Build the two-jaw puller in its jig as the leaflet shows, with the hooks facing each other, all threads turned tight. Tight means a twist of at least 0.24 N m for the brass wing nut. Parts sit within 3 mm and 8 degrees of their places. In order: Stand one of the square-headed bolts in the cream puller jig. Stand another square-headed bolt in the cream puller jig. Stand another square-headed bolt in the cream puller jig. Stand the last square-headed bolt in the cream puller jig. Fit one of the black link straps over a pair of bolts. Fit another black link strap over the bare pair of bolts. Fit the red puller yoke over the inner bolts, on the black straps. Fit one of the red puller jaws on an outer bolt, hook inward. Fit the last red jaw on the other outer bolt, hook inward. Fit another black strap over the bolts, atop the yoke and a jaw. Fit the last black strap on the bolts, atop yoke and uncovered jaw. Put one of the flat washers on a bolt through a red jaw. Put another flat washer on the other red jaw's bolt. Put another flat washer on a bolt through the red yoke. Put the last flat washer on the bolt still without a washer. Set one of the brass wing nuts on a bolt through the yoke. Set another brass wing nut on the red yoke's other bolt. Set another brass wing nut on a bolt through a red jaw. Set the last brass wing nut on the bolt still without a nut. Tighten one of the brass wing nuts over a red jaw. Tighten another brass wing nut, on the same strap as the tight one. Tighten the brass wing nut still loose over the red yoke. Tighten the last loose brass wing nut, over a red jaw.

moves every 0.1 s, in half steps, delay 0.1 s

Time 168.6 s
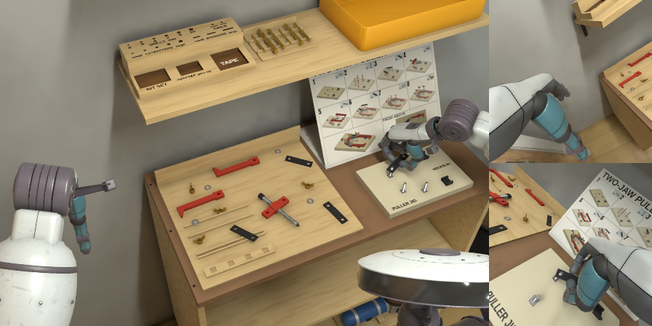C546 R607780525497600500432498573006t524538634i527573636m509556579e723737444 L414714426500600500539500408119t522514652i530370654m506370654e414725309

hold
R499500501
R497500503
R496500504
R496500504
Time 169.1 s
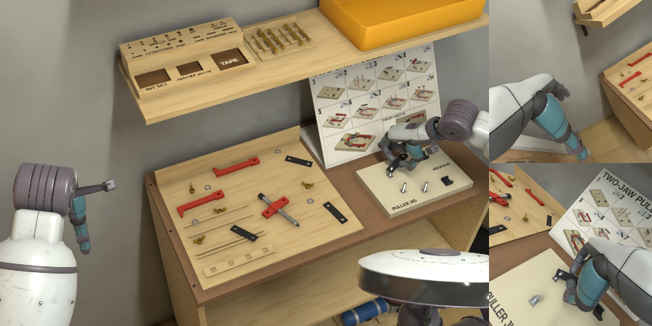C546 R606780525497600500432498573006t524538634i527573636m509556579e722737445 L414714426500600500539500408119t522514652i530370654m506370654e414725309

hold
hold
R501498499
R504498496
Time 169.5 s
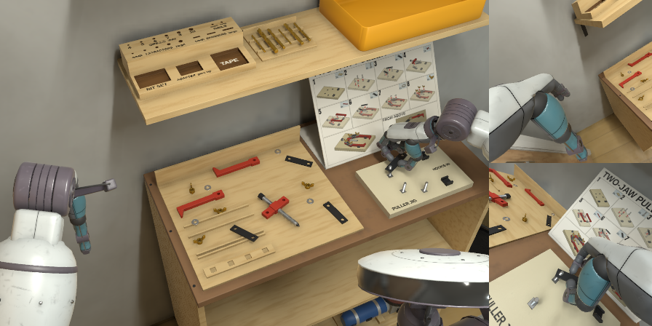C546 R606780525497600500432498573006t524538634i527573636m509556579e722737445 L414714426500600500539500408119t522514652i530370654m506370654e414725309

R506500494
R506500494
R504500496
R504500496
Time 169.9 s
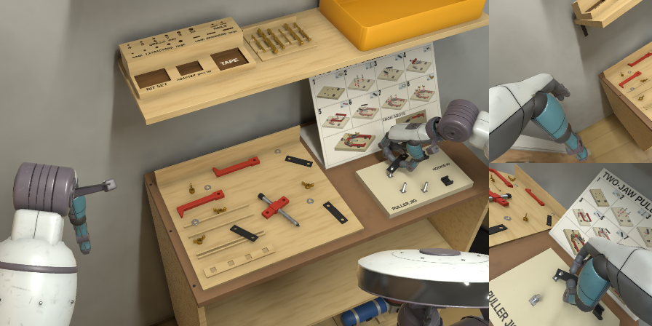C546 R607780524497600500432498573006t524538634i527573636m509556579e723737444 L414714426500600500539500408119t522514652i530370654m506370654e414725309

hold
hold
R497498500
R497500503
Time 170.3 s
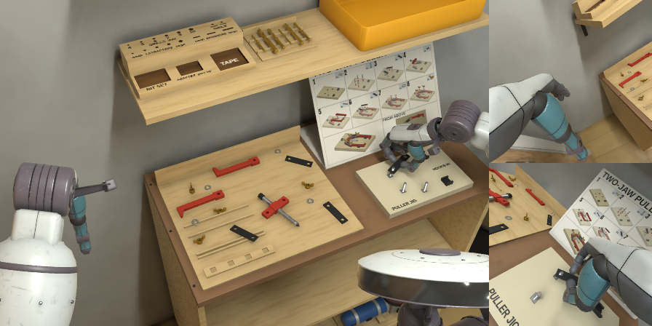C546 R607780524497600500432498573006t524538634i527573636m509556579e723737444 L414714426500600500539500408119t522514652i530370654m506370654e414725309

R496500504
R497500503
hold
hold
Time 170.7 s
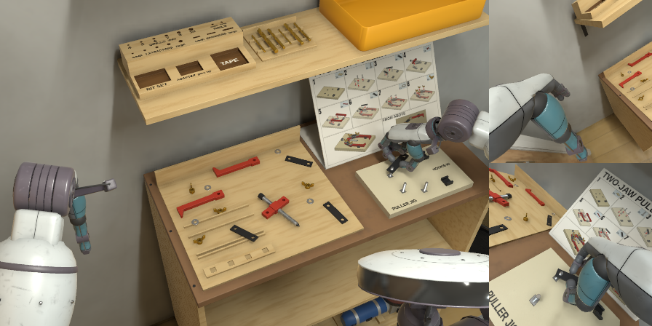C546 R607780525497600500432498573006t524538634i527573636m509556579e723737444 L414714426500600500539500408119t522514652i530370654m506370654e414725309

R500504500
R500510500
hold
hold
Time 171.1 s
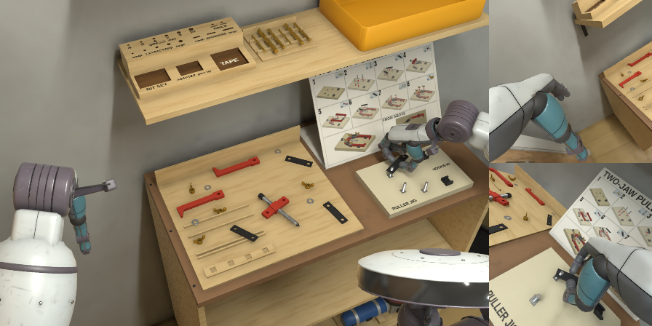C546 R607782525497600500432498573006t524538634i527573636m509556579e723738444 L414714426500600500539500408119t522514652i530370654m506370654e414725309

R500500500
hold
R500502500
R500508500
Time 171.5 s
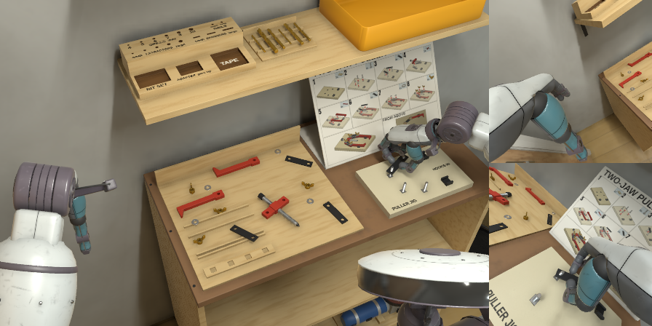C546 R607782525497600500432498573006t524538634i527573636m509556579e723738444 L414714426500600500539500408119t522514652i530370654m506370654e414725309

R500516500
R500520500
R500520500t502513494i502490495m500500499
R500516500
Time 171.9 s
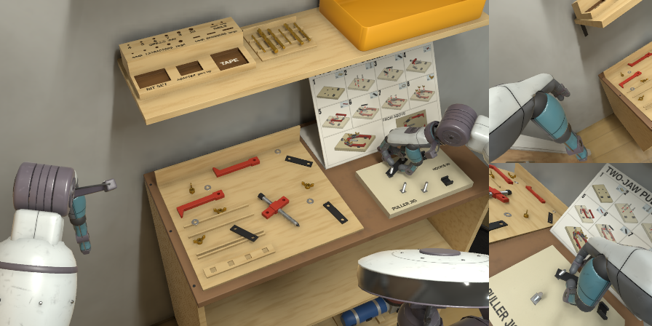C546 R607786525497600500432498573006t524538634i527573636m509556579e723739444 L414714426500600500539500408119t522514652i530370654m506370654e414725309

R500514500
hold
hold
R500502500
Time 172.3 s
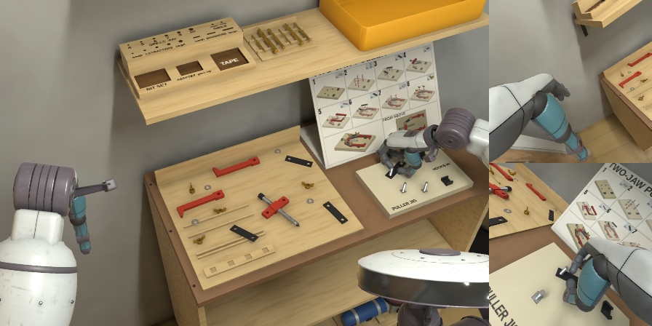C546 R607787525497600500432498573007t524538634i527574636m509556578e723739444 L414714426500600500539500408119t522514652i530370654m506370654e414725309

hold
Rt501510496i501492496
Rt500503499i500497499
Rt500499500i500501500
hold
Rt500498500
Ri500502500
Rt500496500i499504500
Rt500496500i499509500m500499504
Rt500498500i498509500m500498508
Rt500501500i498507500m500498509
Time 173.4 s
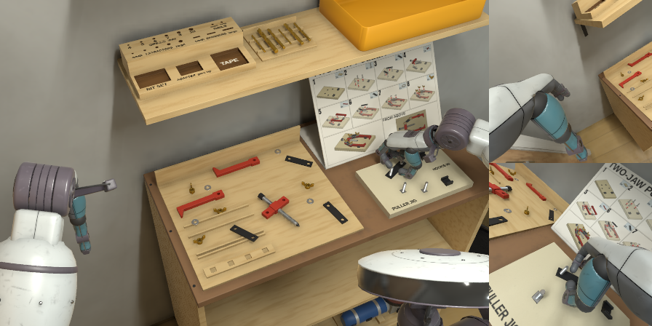C546 R607787525497600500432498573014t524534634i526581635m509555582e723739444 L414714426500600500539500408119t522514652i530370654m506370654e414725309

R500498500m500499509
R500488500i499502500m500500507
R500476500i500499500
R500460500i500497500
